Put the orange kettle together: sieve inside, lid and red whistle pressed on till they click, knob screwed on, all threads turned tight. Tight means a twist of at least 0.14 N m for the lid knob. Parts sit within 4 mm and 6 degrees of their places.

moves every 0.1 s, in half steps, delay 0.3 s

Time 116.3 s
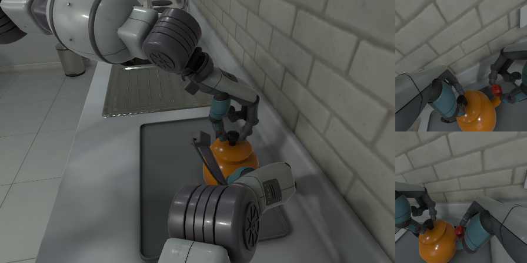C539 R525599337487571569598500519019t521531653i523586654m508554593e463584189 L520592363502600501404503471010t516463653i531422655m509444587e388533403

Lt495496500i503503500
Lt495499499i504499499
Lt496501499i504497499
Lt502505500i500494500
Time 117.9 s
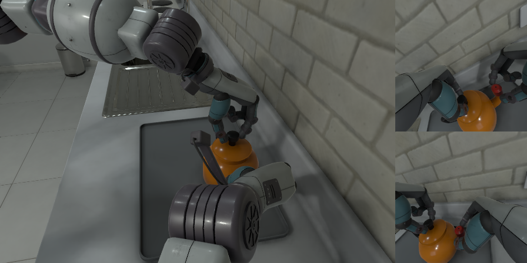C539 R525599337487571569598500519019t521531653i523586654m508554593e463584189 L520593363503600501404503471012t523465653i524420655m509444587e388533403

Lt494486498i506513497
Lt496486499i505514498
Lt498486499i502513498
Lt495495500i503504500
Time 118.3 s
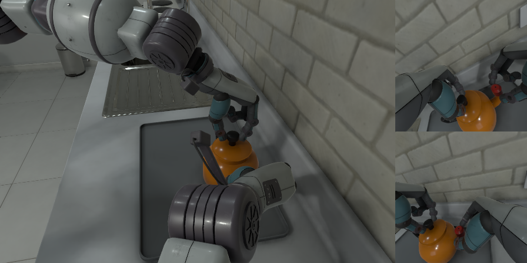C539 R525599337487571569598500519019t521531653i523586654m508554593e463584189 L520593363502600501404503471009t514463653i532422655m509444587e388533403

Lt494497499i504501499
Lt493499499i504499499
Lt498502499i501496499
Lt506507500i494492500
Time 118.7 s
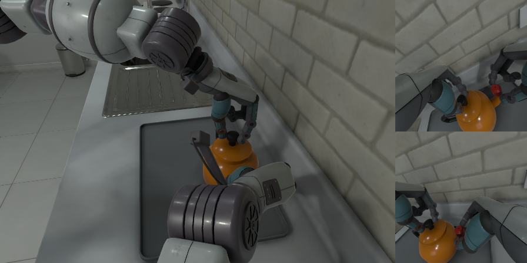C539 R525599337487571569598500519019t521531653i523586654m508554593e463584189 L520592363502600501404503471004t507460654i540428656m509444587e388533403

Lt515510500i486490500
Lt519508500i482492501
Lt515504499i487497500
Lt508497499i494504499
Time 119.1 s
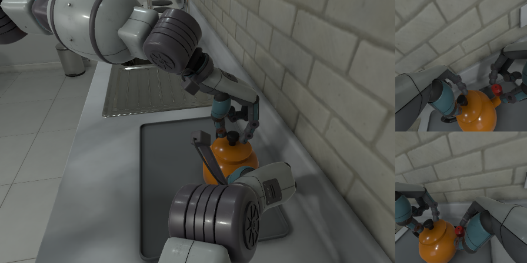C539 R525599337487571569598500519019t521531653i523586654m508554593e463584189 L520593363502600501404503471009t507463653i538422655m509444587e388533403

Lt503491499i500510499
Lt501489499i501512499
Lt498491498i501511498
Lt497491498i502510497
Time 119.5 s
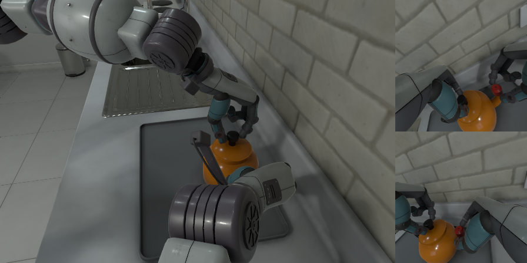C539 R525599337487571569598500519019t521531653i523586654m508554593e463584189 L520593363502600501404503471015t524467652i523418655m509444587e388533403

Lt495491498i504511497
Lt494490498i507511497
Lt492488498i508512497
Lt491487498i507513497
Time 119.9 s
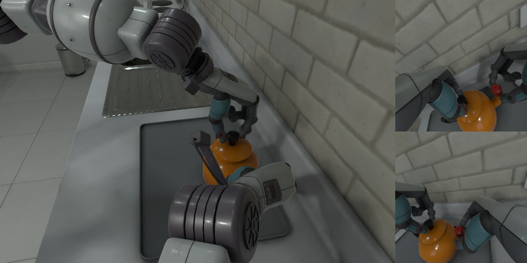C539 R525599337487571569598500519019t521531653i523586654m508554593e463584189 L520593363503600501404503471012t523465653i523420655m509444587e388533403

Lt491486499i505513498
Lt493485498i503511498
Li502508499
Lt497493499i502502500
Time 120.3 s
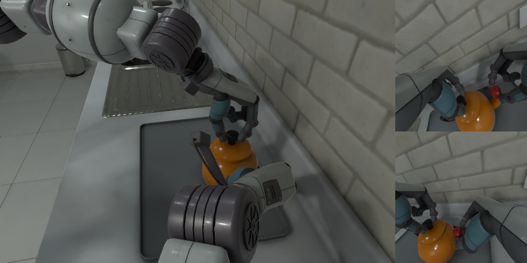C539 R525599337487571569598500519019t521530653i523586654m508554593e463584189 L520592362502600501404503471006t515462653i533427654m509444587e388533403

Lt495500500i505495501
Lt492504500i507491502
Lt494504499i505491501
Lt501506499i498491501
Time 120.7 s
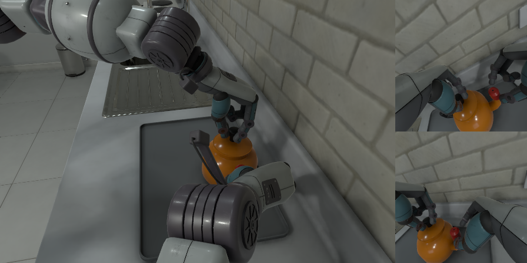C539 R525598337487571569598500519019t521530653i523586654m508554593e463584189 L520592363502600501404503471000t510455653i537435653m509444587e388533403

Lt511508499i489490500
Lt517508500i484491500
Rt501501499 Lt499499500i501501500
Lt501499500i499500500m500501502
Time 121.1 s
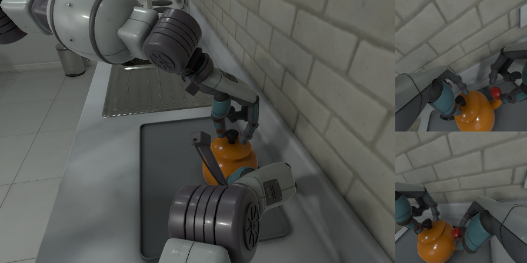C539 R525599337487571569598500519020t521530653i523586654m508554593e463584189 L520593363502600501404503471008t505463653i540423655m509444587e388533403

Rt501502499 Lt505501500i494498500m500501505
Rt501502500 Lt510503500m500501505
hold
Li496499500
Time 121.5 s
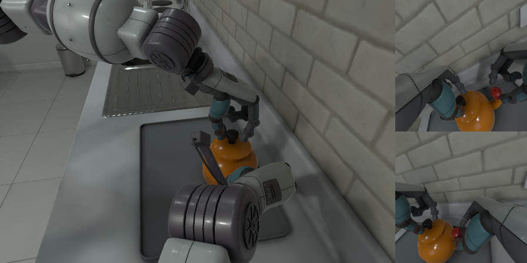C539 R525599337487571569598500519019t521530653i523586654m508554593e463584189 L520593363502600501404503471013t512465653i534419655m509445588e388533403

R500500502 L500500502t501501500i498498500
R499500508 L499500508
R499500510t502502500e499492508 L499500510t500501500
hold
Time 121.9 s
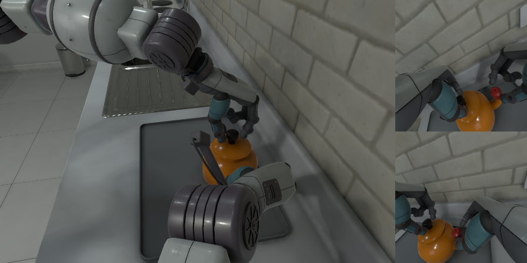C539 R525599337487571569598500519019t521530653i523586654m508554593e463584189 L520593363503600501404503471017t521468653i523415655m509445592e388533403

hold
R500506502
hold
hold
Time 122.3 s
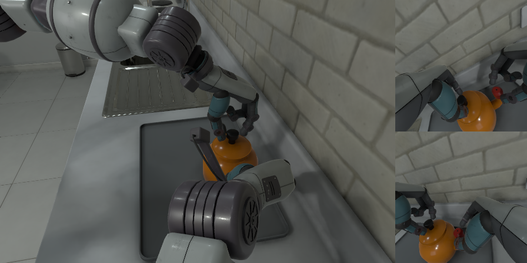C539 R525598338487571569598500519019t521531653i523586654m508554593e462583190 L520592364503600501404503471019t521469653i523414655m509445593e387532404

hold
Lt500497500i500504500
Lt500493500i500507500
Rt500502500 L500500500500502498500t500490500
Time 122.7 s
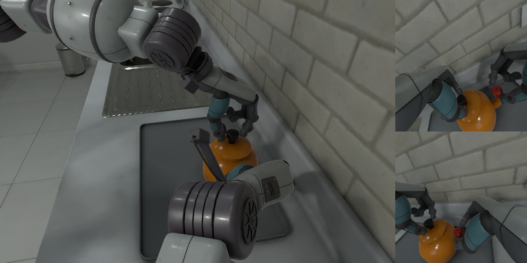C539 R525599338487571569598500519019t522531653i523586654m508554593e463583190 L520593364502600501404503471019t521469653i523414655m509445593e387532404

Lt500495500i500502500
L500500502500502500500t500496499i501507498
Lt501487496i503518495m500500497
Rt500502500 L500502500500502500500t502477492i505528491m500501496
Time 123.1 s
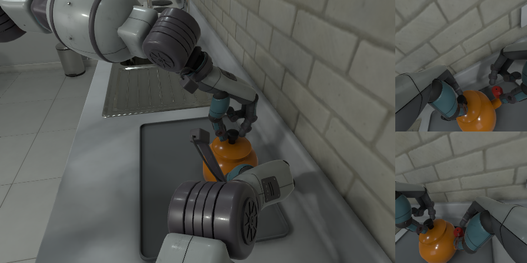C539 R525599338487571569598500519019t522530653i523586654m508554593e463583190 L520592364503600501404503472012t521464654i523418656m509445593e387532404

Rt499502500 Lt502473490i505529489
L500504500500502500500t502473490i505529489m500500496
L500506500500504500500m500500496
L500506500500512500500i505529490m500500496
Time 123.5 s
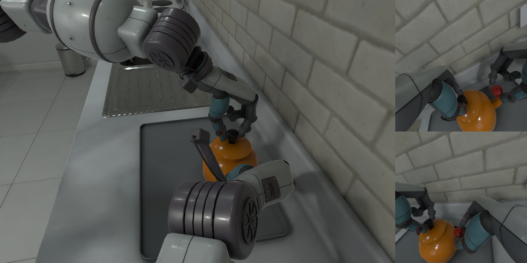C539 R525599338487571569598500519019t522530654i523586654m508554593e463583190 L520593364503600501404503472009t522463653i524420655m509446590e387532404

L500506500498522500500m500500496
L500506500498526500500
L500506500500526500500t502474491m500500496
Rt500502499 L500506500500522502500
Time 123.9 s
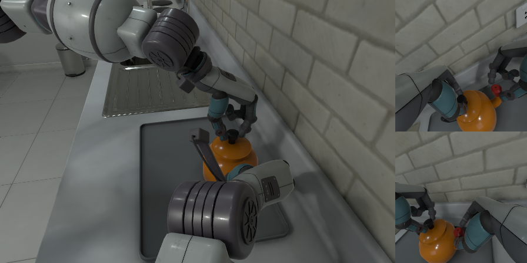C539 R525599338487571569598500519019t522531654i523586654m508554593e463583190 L520593364504600501403504477009t522463653i523420655m509446585e387533405

L502506500500516502500m500499497
L500506500500512500500
L500506498500510500500
L500506498500510502500
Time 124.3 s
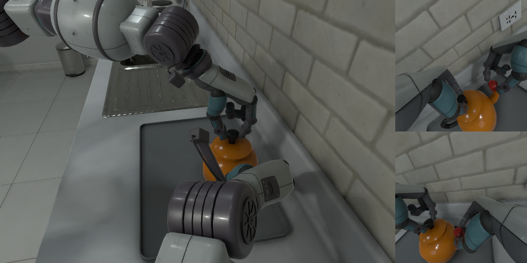C539 R525599338487571569598500519019t521531653i523586654m508554593e463583190 L520593364503600500400503493009t524462653i523420655m509446581e385536407

L500506500500510502500
L500506500500510500500t499474491i505530489m500499499
R502500500 L500506500500510500500
L500506498498510502500
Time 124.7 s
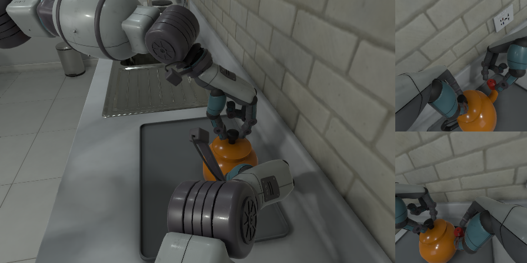C539 R525599339487571569598500519019t521531653i523586654m508554593e463583190 L520593364503600500400503499010t524463653i523420655m509445580e385537408

L500506498498510502500
Rt499502500 L500506498500510500500
L500506498500512500500
L500506498500512500500t497474491
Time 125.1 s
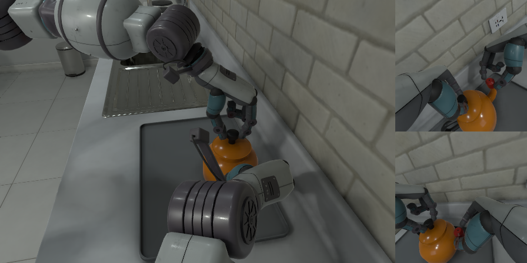C539 R525599339487571569598500519019t521531653i523586654m508554593e463583190 L520593364503600499400503505010t524463653i523420655m509444579e385539409

L500506500500510502500
L500506498500510502500
L500506498500510502500
L500506500500512500500
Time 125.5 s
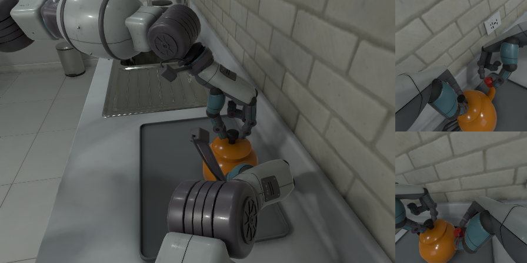C539 R525599339487571569598500519019t521530653i523586654m508554593e463583190 L520593364504600500401504512010t524463653i523420655m509444579e385540410

Rt500502499 L500506500500512500500
L500506500500518500500
L500506500500522502500
L500506500500520502500
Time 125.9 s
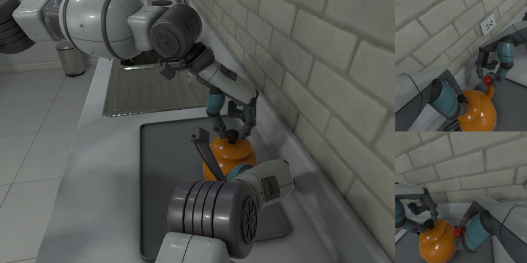C539 R525599339487571569598500519019t521530653i523586654m508554593e463583190 L520593364504600499402504518010t524463653i523420655m509444579e385542410

L500508498500516500500
Rt500503500 L500500500500500500500t495474491
hold
hold
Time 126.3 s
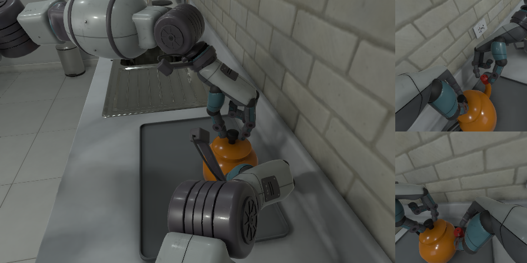C539 R525599339487571569598500519019t521530653i523586654m508554593e463583190 L520593364503600499404503529010t525463653i523420655m509444579e386544411

hold
hold
Lt497475492i505529490
L502500502500498500500t498488497i502514496
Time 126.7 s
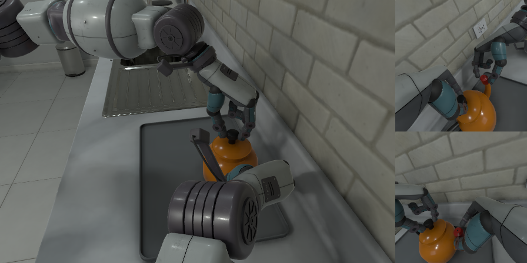C539 R525599338487571569598500519019t521531653i523586654m508554593e463583190 L520593364503600499404503528010t523463653i523420655m509444579e386544411

L502498502500494500500t500500499i499500500
L500498502500492500500t500501500i500499500
L500498502500492500500
Li500500499
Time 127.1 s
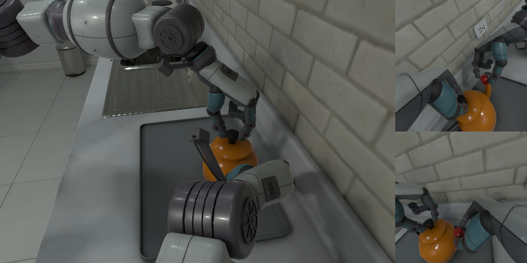C539 R525599338487571569598500519019t521531653i523586654m508554593e463583190 L520593364503600499404503526011t523463653i523420655m509444579e386544410

Lt500501500i500499500
Lt499505500i499496500m500500501
Lt498506500i499496500m500501506
Lt499504500i500497499m500502509
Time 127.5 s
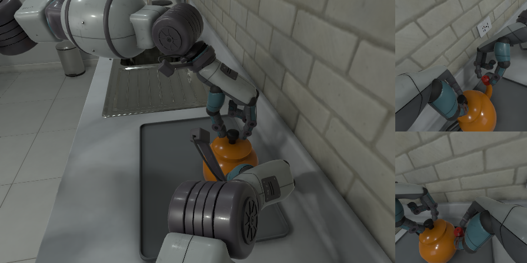C539 R525599339487571569598500519018t521531653i523586654m508554593e463583190 L520592364503600499403503522014t523465653i523417655m509444579e386542410

Rt500501500 Lt499501500i500500499m500502509
L500500500500496500500i500501500m499500507
L500500498500486500500m500501504
L500500498500478500500m500500503
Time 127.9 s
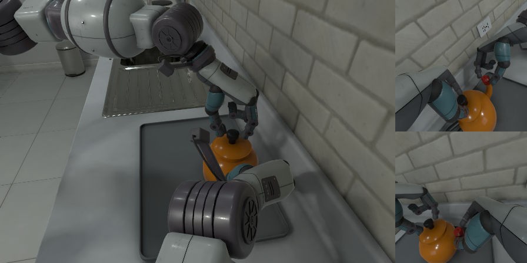C539 R525599339487571569598500519018t521531653i523586654m508554593e463583190 L520592364503600499403503522020t522470653i522413655m509445586e385542410

L500500498500472500500m500500503
L500500500500468502500
L500500498500466502500
L502500498500466500500
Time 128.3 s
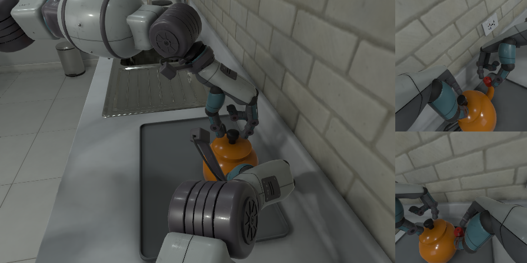C539 R525599339487571569598500519018t521531653i523586654m508554593e463583190 L520592364503600499401503512019t522470653i522414655m509446591e385540410

L500500498502466500500
L500502498502470502500e509482483
L500500500500474500500
Rt501500500 L502502500500480500500
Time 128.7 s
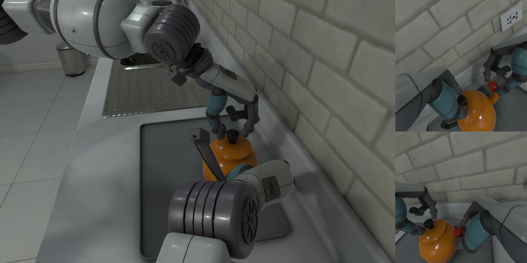C539 R525599339487571569598500519018t521531653i523586654m508554593e463583190 L520592364503600500401503488019t522470653i522414655m509446593e385534407

hold
hold
hold
hold
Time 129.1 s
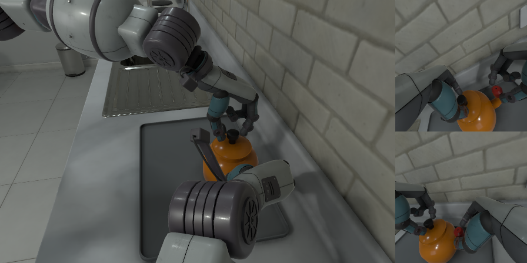C539 R525599339487571569598500519018t521531653i523586654m508554593e463583190 L520592364503600500404503471019t522470653i522414655m509446593e387531404

Lt499499500i500503500
Rt499500500 Lt500495500i501506500
L500500500500502500500t500492500i501509500
Lt500490500i501506500
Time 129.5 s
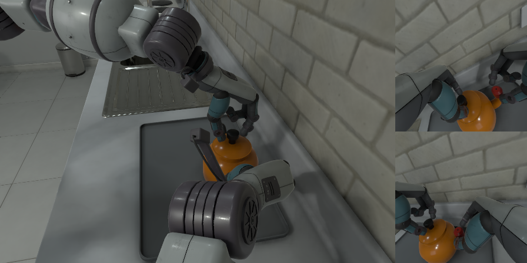C539 R525599339487571569598500519019t522531653i523586654m508554593e463583190 L520592364503600501404503471019t522470653i522414655m509446593e387531403

L498502500500502500500t500499500i500504499
L498502500500502500500t501490497i502513496m500500497
Lt502480493i504524492m500501496
L500502500500502500500t502476491i505528489
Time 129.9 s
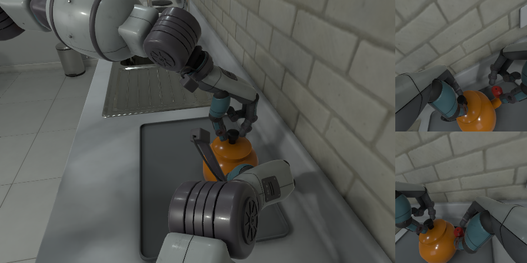C539 R525599339487571569598500519019t521531653i523586654m508554593e463583190 L520592364503600501404503472012t522464654i523418656m509446593e387531403

L500504500i505527490m500500496
L500506500500504500500t502474492i505529490m500500496
L498506500500512500500t502474492i504528490m500500496
L500506500500520500500m500500496
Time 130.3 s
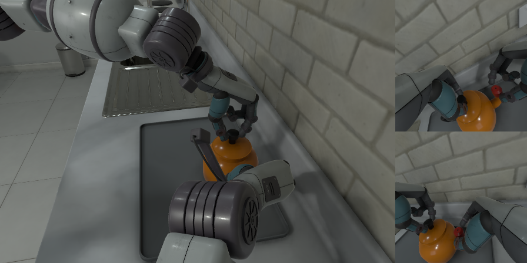C539 R525599339487571569598500519019t521530653i523586654m508554593e463583190 L520593364503600501404503473009t522463652i524420655m509447589e387531404

L500506500500520502500
L500506500500514502500m500500496
L500506500500510500500
L500506500500510500500t499475492m500500497
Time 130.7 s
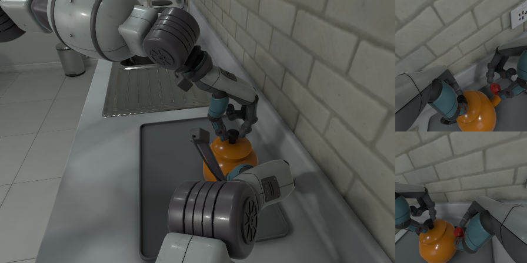C539 R525599338487571569598500519019t521531653i523586654m508554593e463583190 L520593364503600501402503482009t524463653i523420655m509446584e386532405

L500506500500510500500
L500506500498510500500m500499498
L500506498498510500500
L500506498500512500500
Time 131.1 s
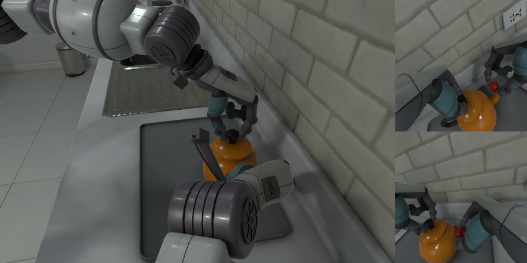C539 R525599339487571569598500519019t521531653i523586654m508554593e463583190 L520593364503600501401503489009t525463653i523420655m509446581e386534406

L500506498500512500500t496475492m500499499
L500506498500510500500
L500506498500510502500
L500500500500498500500
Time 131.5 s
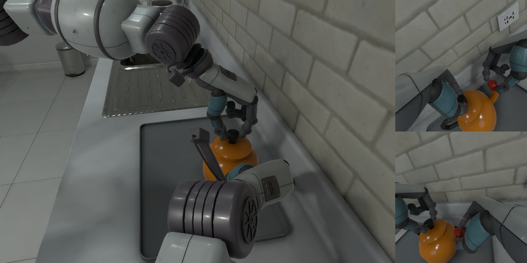C539 R525599339487571569598500519019t521531653i523586654m508554593e463583190 L520593364503600500400503495009t526463653i523420655m509445579e385535407

hold
hold
hold
Lt495475491i505529489
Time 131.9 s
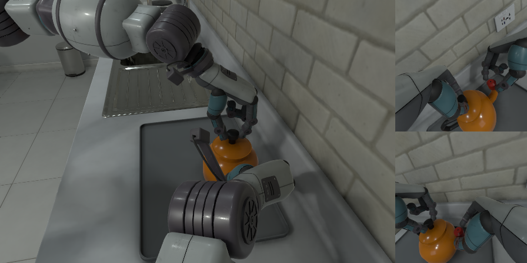C539 R525599339487571569598500519019t521531653i523586654m508554593e463583190 L520593364503600500400503496010t526463653i523420655m509444578e385536407

Rt500497500i499503500 Lt496484495i503520494
Rt500493500i499506500 L500500500500496500500t499496499i501505499
R500496496t501490500i499509500 L500500500500492500500t500501500i500499500
R503486486t500489500i499511500 L500498500500490500500
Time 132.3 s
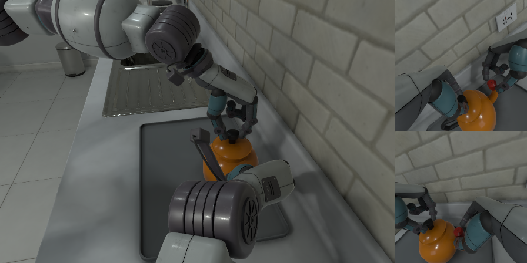C539 R525599339487571569598500519019t521530653i523586654m508554593e463583190 L520593364503600500400503495010t525463653i523420655m509444578e385535407

R502472472t500490500i499510500 L500492500500492500500i500499500
R497458458t500494500i500506500 L500478500t500501500
R488450445 L496458502500498500500t500503500i499497500
R473450438e482476441 L482440505t499508500i499493499m500501505
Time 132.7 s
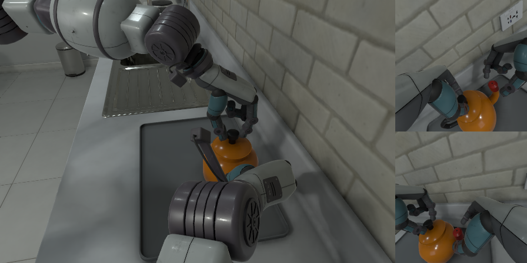C539 R526597337487571569598500519035t521520653i521596655m508554593e462583189 L520592364503600500401503490013t525465653i523418655m509444578e385534406

R460454439e480476440 L461436509t498511500i499490499m500500507
R456458445e480480444 L439450517t497512500i499489500m500500507
R461464453e481484452 L424466522t497511500i499489500m500500508
R469474464 L422480524t498511500i500489500m500500507
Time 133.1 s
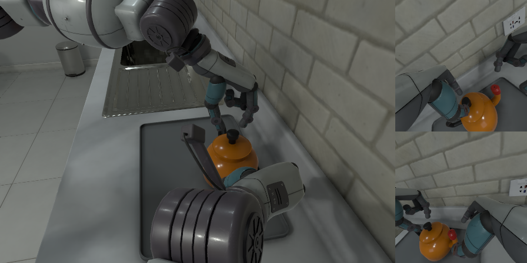C539 R522588326487571569598500518041t521516653i522601655m508554593e460579180 L518584365503600500401503488020t525470653i522413655m509445581e384531406

R480482474 L432482521t499509500m500501506
R489492485 L447486516
L461492511e466508520
L480496505
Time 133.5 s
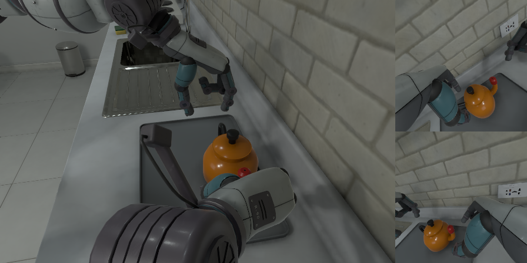C539 R515581317487571570598499518041t521516653i522600655m508554593e456576170 L503577369504600500401504488040t522483653i521399654m509445590e371528413

R502500502
L502498500
hold
hold
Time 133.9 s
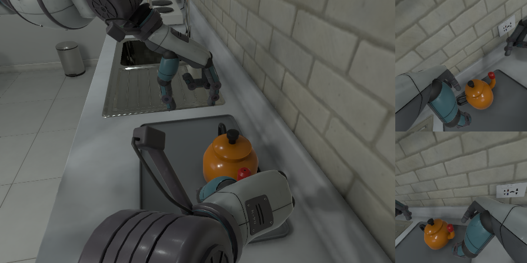C539 R514580315487571569598500519041t521516653i522601655m508554593e455576168 L496575371503600500401503488045t522487653i522397654m509446592e364529417

hold
hold
hold
hold
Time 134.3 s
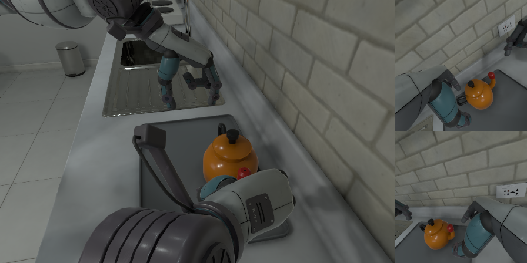C539 R514580315487571569598500519041t521516653i522601655m508554593e455576168 L497575371503600500401503488045t522487653i522397654m509446592e364529417

hold
hold
hold
hold
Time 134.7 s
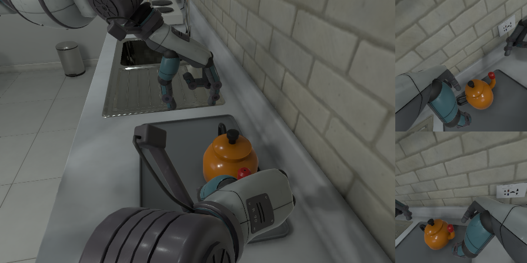C539 R514580315487571569598500519041t521516653i522601655m508554593e455576168 L497575371503600500401503488045t522487653i522397654m509446592e364529417

hold
hold
hold
hold
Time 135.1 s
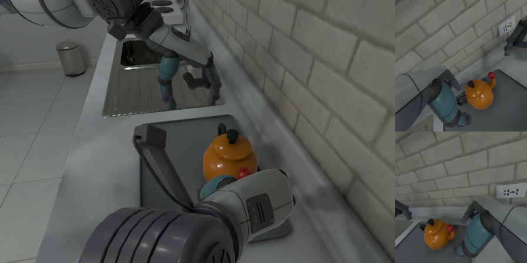C539 R514580315487571569598500519041t521516653i522601655m508554593e455576168 L497575371503600500401503488045t522487653i522397654m509446592e364529417

hold
hold
hold
hold
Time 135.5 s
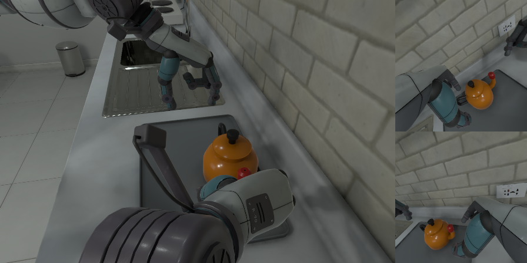C539 R514580315487571569598500519041t521516653i522601655m508554593e455576168 L497575371503600500401503488045t522487653i522397654m509446592e364529417

done
